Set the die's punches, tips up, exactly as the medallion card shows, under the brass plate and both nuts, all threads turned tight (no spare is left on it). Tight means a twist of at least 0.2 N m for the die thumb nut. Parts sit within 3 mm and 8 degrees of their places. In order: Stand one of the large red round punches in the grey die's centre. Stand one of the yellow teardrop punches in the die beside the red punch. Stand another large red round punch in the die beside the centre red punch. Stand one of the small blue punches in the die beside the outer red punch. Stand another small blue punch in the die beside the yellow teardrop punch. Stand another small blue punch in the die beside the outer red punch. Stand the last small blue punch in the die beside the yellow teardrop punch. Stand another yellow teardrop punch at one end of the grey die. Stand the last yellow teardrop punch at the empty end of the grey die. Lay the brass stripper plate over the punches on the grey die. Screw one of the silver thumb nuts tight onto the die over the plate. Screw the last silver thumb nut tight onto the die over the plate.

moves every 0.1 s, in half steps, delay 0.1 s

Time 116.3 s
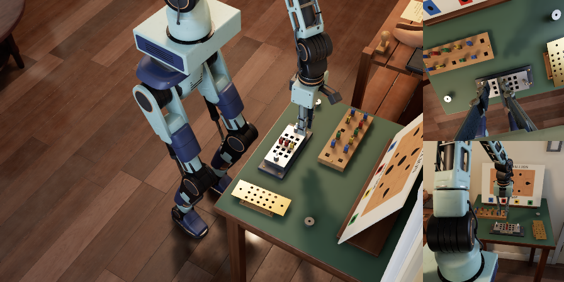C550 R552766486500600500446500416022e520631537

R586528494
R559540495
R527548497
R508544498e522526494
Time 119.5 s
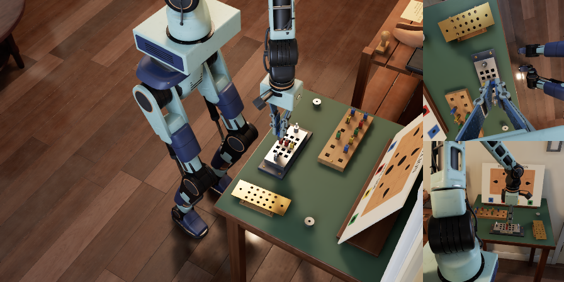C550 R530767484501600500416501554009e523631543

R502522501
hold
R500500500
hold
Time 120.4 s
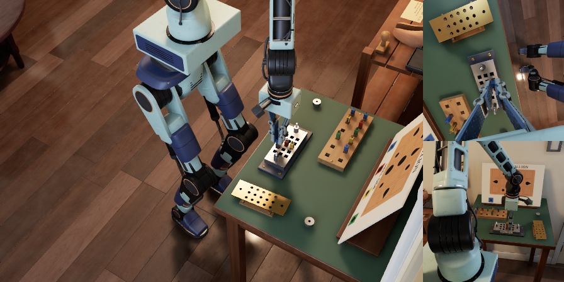C550 R530773484501600500416501554009e526634539

R500512500
R500512500
R500510500
R500510500
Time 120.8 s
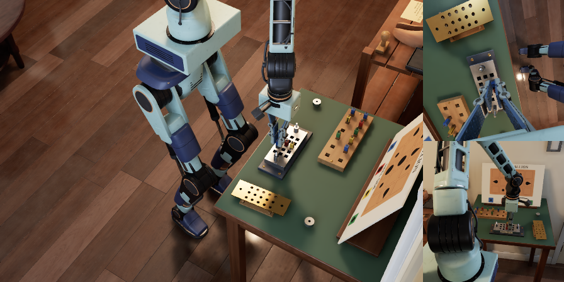C550 R530776484501600500416501554009e526636538

R500512500
R500510500
hold
hold
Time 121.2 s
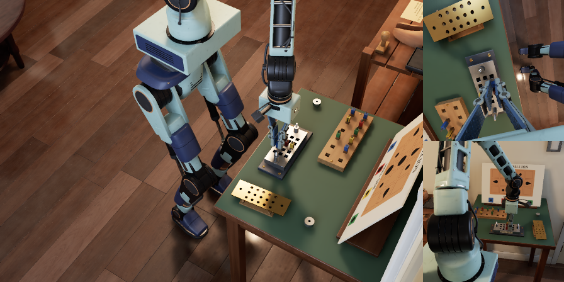C550 R529778484501600500416501554009e527637537

R500502500500500500510
R500502500500500500506
hold
hold
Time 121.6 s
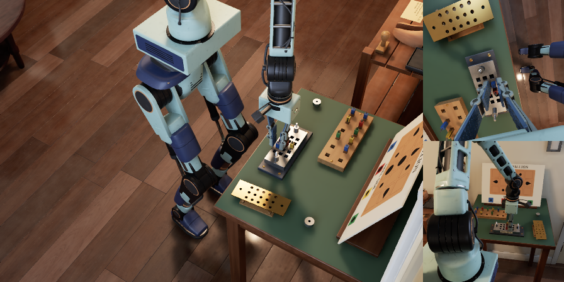C550 R529778484501600500416501554015e527637536

R500494500
R500476500
R505460499
R523450500
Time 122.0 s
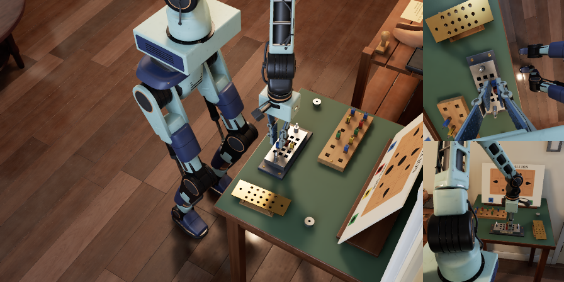C550 R530775484501600500416501554015e526636538

R548454498500500500507
R575468495
R594484494
R602494495e546538520
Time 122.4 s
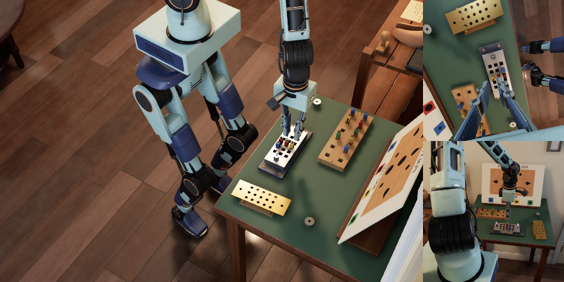C550 R542766483501600500416501554022e527634544

R603498493e547542515
R603502493500500500500e542544508
R599508493
R594518494498500499500
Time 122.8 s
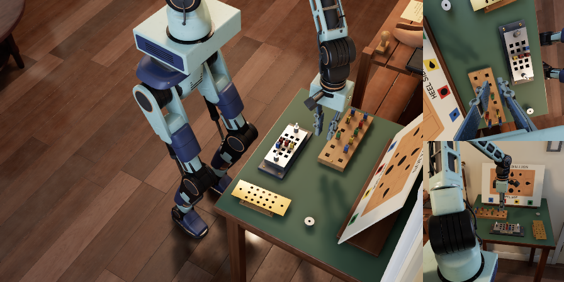C550 R565766481500600500416500554022e536643547

R579530495
R548542498
R520548498
R505542499
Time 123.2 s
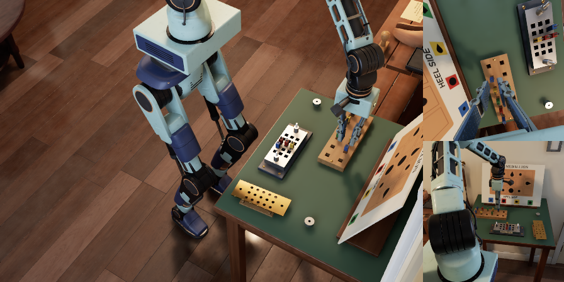C550 R578774481500600500416500554022e544653546

R501530498
hold
R500504500
hold
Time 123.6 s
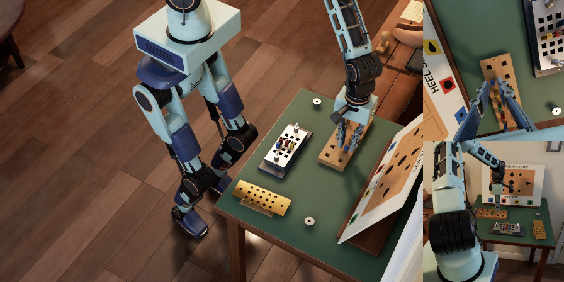C550 R579779480501600500416501554022e545657544

hold
R500500500500500500478
hold
hold
hold
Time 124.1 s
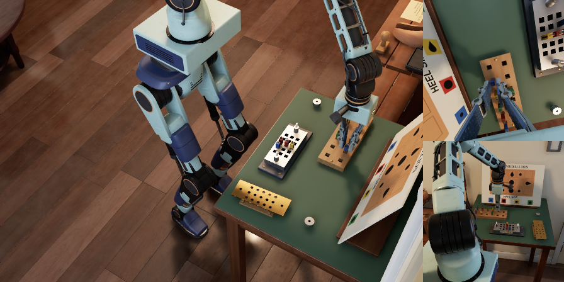C550 R579779480501600500416501554010e545657544

hold
hold
R500492500
R498474499
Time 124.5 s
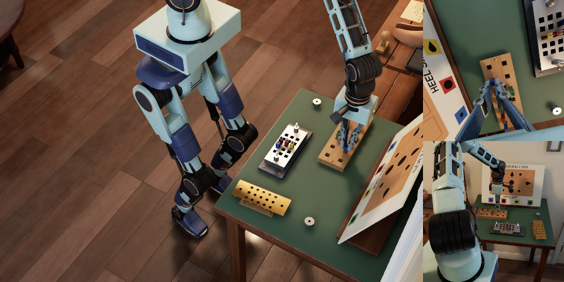C550 R579779480501600500416501554009e545657544

R496450500
R486426504
R468418507
R440434512e463442525
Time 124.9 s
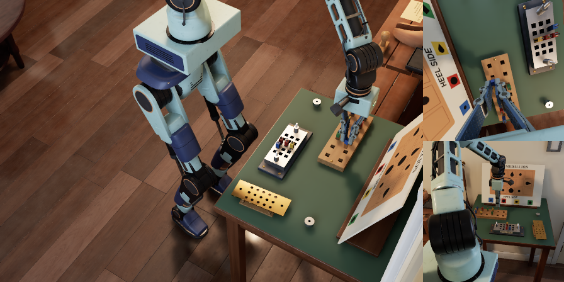C550 R577767481501600499416502554009e540647548

R414460517e459444523
R400482521e455448513
R397500519502500501500e458456505
R401518519
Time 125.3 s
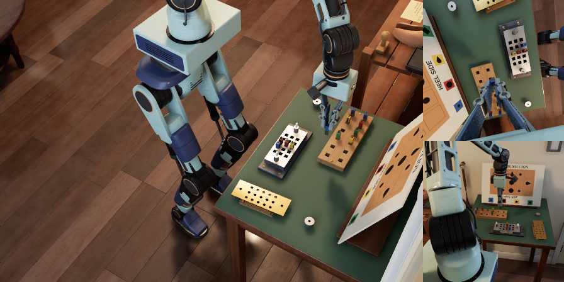C550 R561759484502600499416502554009e532637551

R417532516
R448546509
R477552503
R495546501
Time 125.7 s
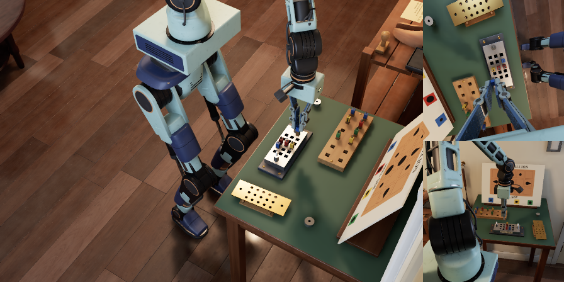C550 R544765487502600500416502554009e527633549

R499532502
R500516500
hold
hold
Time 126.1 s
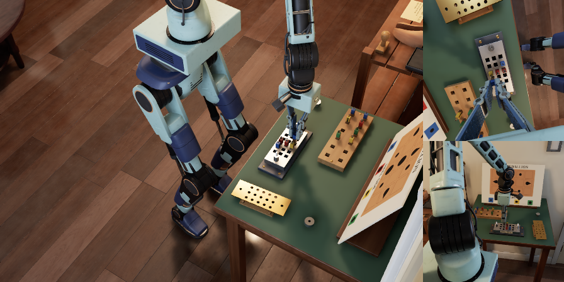C550 R543773487501600500416501554009e530637545

hold
R500502500
R500504500
R500508500
R500510500
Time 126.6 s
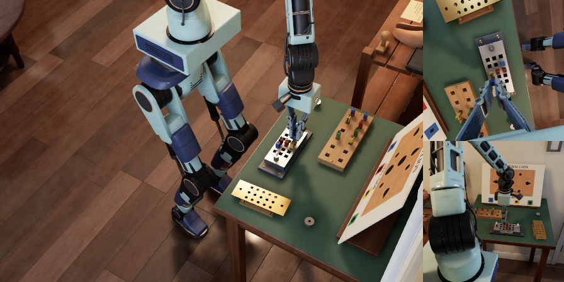C550 R543773487501600500416501554009e530637545

R500512500
R500512500
R500510500
R500510500
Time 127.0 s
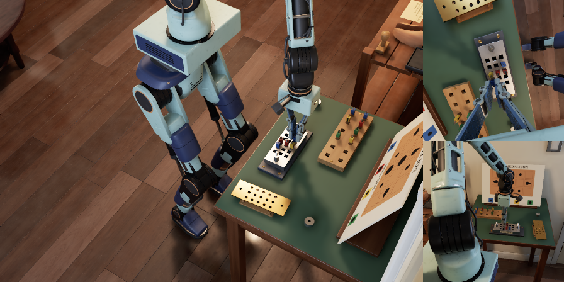C550 R543775487501600500416501554009e531638544

R500510500
R500510500
R500506500
hold
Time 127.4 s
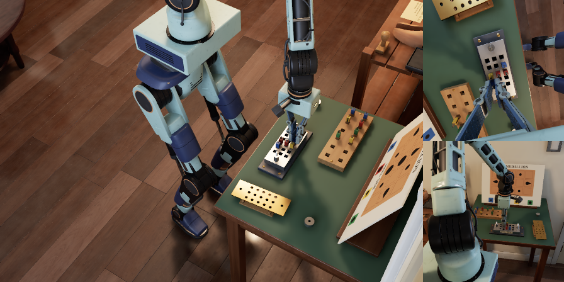C550 R543778487501600500416501554009e532639543

hold
R500502500500500500510
R500502500500500500506
hold
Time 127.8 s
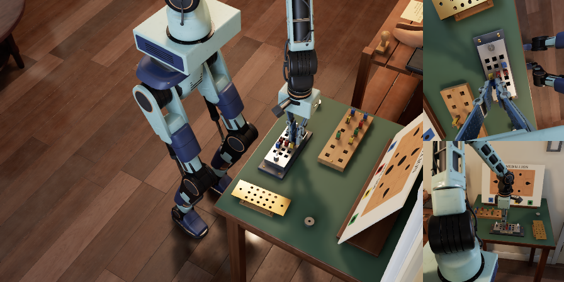C550 R543778487501600500416501554016e532639543

hold
R500488500
R499468502
R511452509
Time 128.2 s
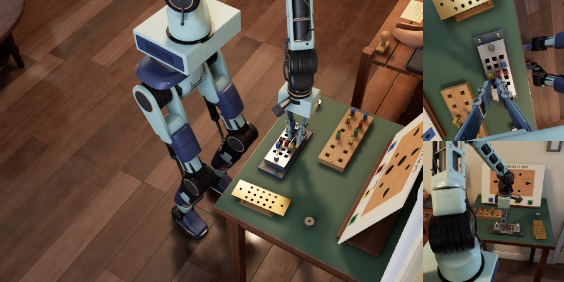C550 R543776487501600500416501554015e532639543

R532448521
R559458534500500500507
R579476548e518506557
R591490555
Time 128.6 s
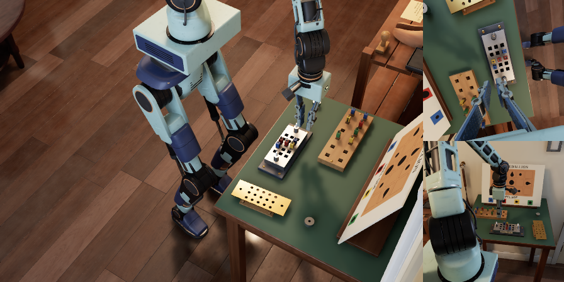C550 R552766493501600500416501554020e529634551

R594498557
R593500556
R593502556500500500500
R591508555
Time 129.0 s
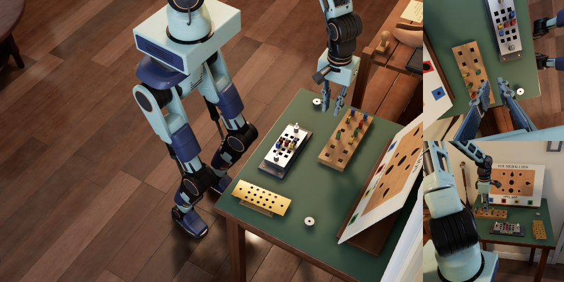C550 R575766507501600499416501554022e536640564

R587518553
R568532542
R542546524
R518548508
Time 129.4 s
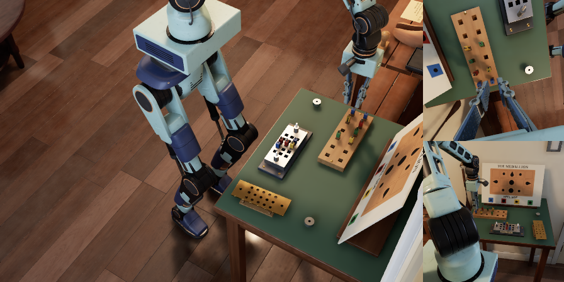C550 R589771515500600499416500554022e541647569

R506542501
R502528501
hold
R498502499
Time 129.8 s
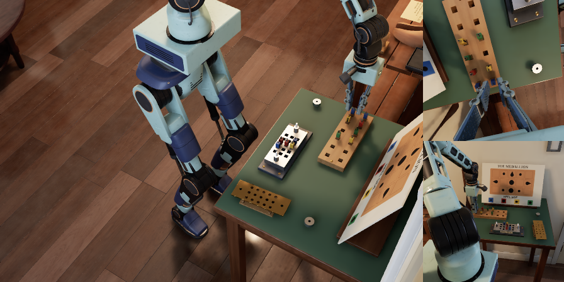C550 R590779516501600500416501554022e545652568

hold
hold
R500500500500500500478
hold
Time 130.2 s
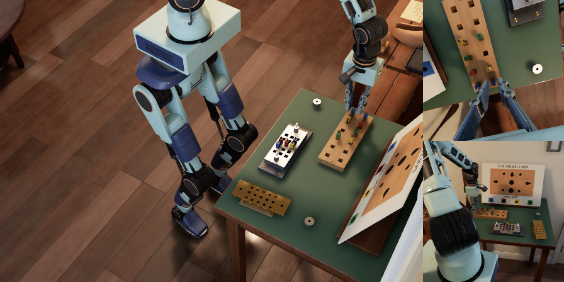C550 R590779516501600500416501554022e545652567

hold
hold
hold
hold
